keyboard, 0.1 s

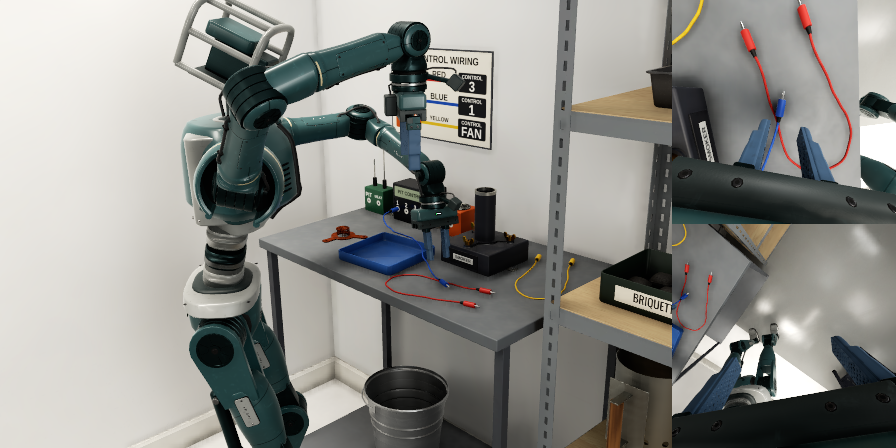R 122 311 1298, 0 100 0, 3 0 -100, 110. L 229 672 1714, 7 98 -20, -94 0 -33, 34. Base. Camera 752, -2 32 95, 100 5 0

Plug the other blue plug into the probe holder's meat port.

L> d2 f6 s3
